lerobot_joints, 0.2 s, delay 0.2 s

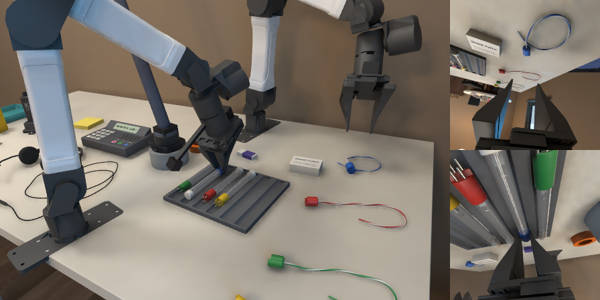R joints 69 5 122 30 78 -25, 164 18 26, -5 43 -90, -99 -11 0, 17. L joints 1 5 105 54 56 -60, 396 231 106, 22 -57 -79, 91 40 -3, 45. Camera 611 -447 387, -61 66 -44, 75 66 -6
{"right_j1.pos": 69.2, "right_j2.pos": 5.4, "right_j3.pos": 121.9, "right_j4.pos": 29.9, "right_j5.pos": 78.5, "right_j6.pos": -24.9, "right_grip.pos": 23, "left_j1.pos": 0.6, "left_j2.pos": 4.9, "left_j3.pos": 105.4, "left_j4.pos": 53.7, "left_j5.pos": 55.5, "left_j6.pos": -59.9, "left_grip.pos": 60}

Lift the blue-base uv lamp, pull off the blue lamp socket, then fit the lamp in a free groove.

{"right_j1.pos": 69.2, "right_j2.pos": 5.7, "right_j3.pos": 122.1, "right_j4.pos": 29.7, "right_j5.pos": 78.2, "right_j6.pos": -24.9, "right_grip.pos": 43, "left_j1.pos": 0.2, "left_j2.pos": 4.3, "left_j3.pos": 104.0, "left_j4.pos": 56.4, "left_j5.pos": 55.4, "left_j6.pos": -60.5, "left_grip.pos": 60}
